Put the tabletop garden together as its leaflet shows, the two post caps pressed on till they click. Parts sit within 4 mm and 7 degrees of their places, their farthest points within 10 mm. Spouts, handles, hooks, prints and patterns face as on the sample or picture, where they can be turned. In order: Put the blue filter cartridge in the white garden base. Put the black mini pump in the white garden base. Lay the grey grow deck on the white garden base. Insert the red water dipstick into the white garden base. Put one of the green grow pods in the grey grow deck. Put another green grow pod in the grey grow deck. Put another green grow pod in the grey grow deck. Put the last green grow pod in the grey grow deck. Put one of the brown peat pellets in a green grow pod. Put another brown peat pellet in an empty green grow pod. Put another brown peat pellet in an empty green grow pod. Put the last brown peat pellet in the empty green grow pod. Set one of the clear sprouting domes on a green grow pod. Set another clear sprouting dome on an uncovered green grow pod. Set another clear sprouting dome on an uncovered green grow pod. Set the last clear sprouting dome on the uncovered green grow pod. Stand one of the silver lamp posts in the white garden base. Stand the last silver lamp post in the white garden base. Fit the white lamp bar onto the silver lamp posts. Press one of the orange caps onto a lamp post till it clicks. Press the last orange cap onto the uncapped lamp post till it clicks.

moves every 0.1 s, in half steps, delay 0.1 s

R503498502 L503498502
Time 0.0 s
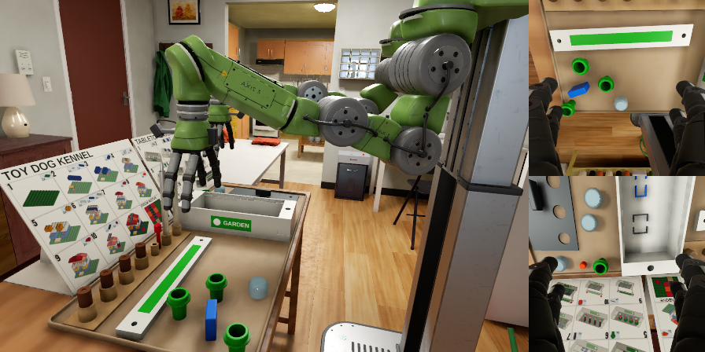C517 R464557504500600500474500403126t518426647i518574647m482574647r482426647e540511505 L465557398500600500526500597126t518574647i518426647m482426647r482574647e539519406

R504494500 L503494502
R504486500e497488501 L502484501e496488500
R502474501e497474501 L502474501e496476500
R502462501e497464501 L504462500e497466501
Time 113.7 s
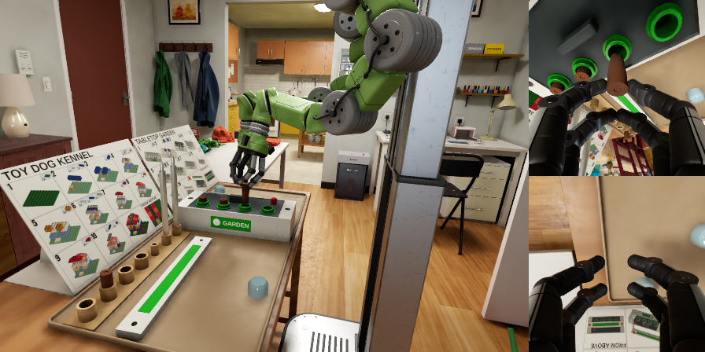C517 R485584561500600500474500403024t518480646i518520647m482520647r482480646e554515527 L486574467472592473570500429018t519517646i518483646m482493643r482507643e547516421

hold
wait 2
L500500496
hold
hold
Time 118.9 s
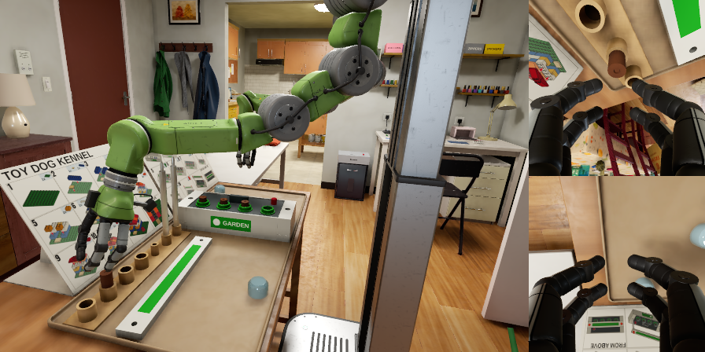C517 R485584561500600500474500403024t518480646i518520647m482520647r482480646e554515527 L419588382472592473570500429032t519524647i518476646m482476646r482524646e511519415

L501498503
hold
hold
hold
L503514499t500502500i500498500m500498500r500502500
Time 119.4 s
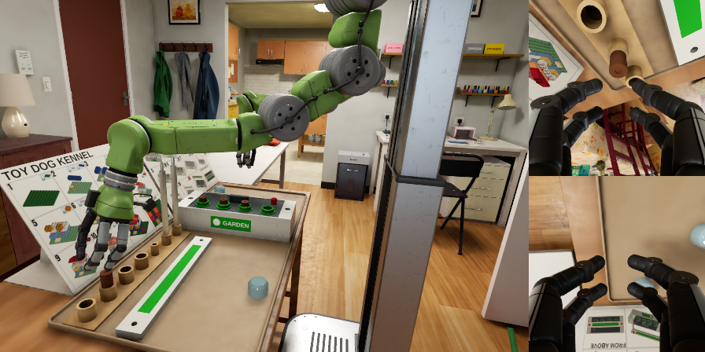C517 R485584561500600500474500403024t518480646i518520647m482520647r482480646e554515527 L418588382472592473570500429032t519524647i518476646m482476646r482524646e511519415

L503532499
L503536499
L502530501
L502516501
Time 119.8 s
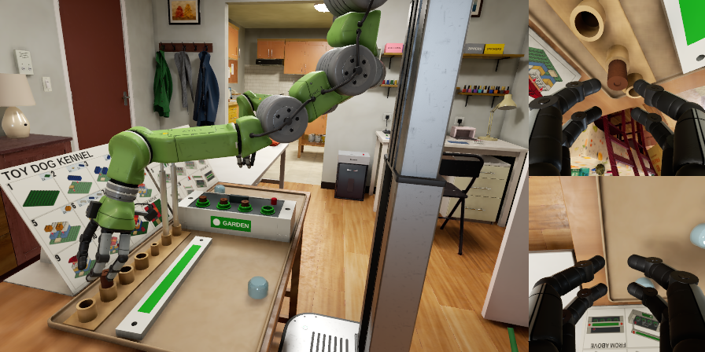C517 R485584561500600500474500403024t518480646i518520647m482520647r482480646e554515527 L418596382472592473570500429035t519526647i518474647m482474646r482526646e509520415

hold
hold
hold
Lt500497500i500503500m500502500r500498500
Lt500491500i500508500m500508500r500492500
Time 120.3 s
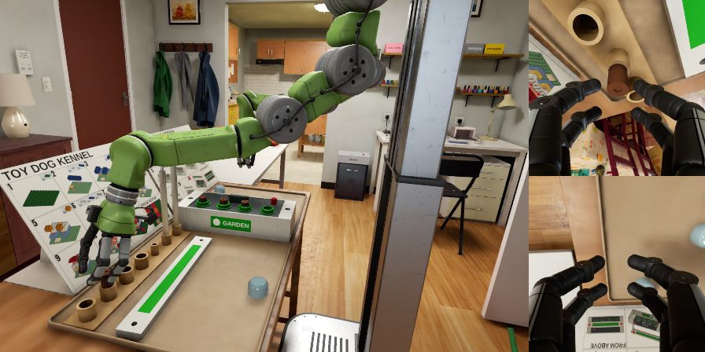C517 R485584561500600500474500403024t518480646i518520647m482520647r482480646e554515527 L418596382472592473570500429035t519525647i518475647m482474646r482526646e509520415

Lt500494500i500506500m500506500r500494500
Lt500496499i500506499m500507499r500494499
Lt500498500i500502500m500501500r500499500
Lt500495500i500505500m500504500r500496500
